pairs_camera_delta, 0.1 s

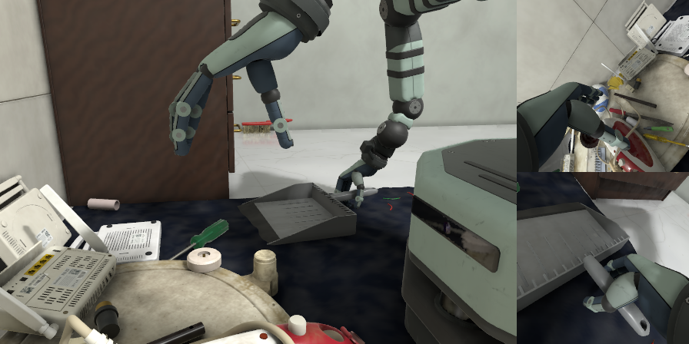R 223 79 952, -17 98 -13, -57 1 82, 31, tips 13 9 104, 19 52 104, 4 53 102, -11 53 100. L -22 -31 369, 1 96 27, 99 -4 11, 81, tips 13 10 103, 18 -89 104, 3 -89 105, -11 -90 102. Camera 368, -1 -96 -27

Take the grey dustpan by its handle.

R: position x=+0 y=+0 z=+0 grip=-13 thumb thumb_x=+0 thumb_y=+0 thumb_z=+0 index index_x=-2 index_y=-15 index_z=-6 middle middle_x=+1 middle_y=-14 middle_z=-8 ring ring_x=+1 ring_y=-14 ring_z=-7 | L: position x=+0 y=+0 z=+0 rotation rx=+0.1 ry=+0.0 rz=+0.1
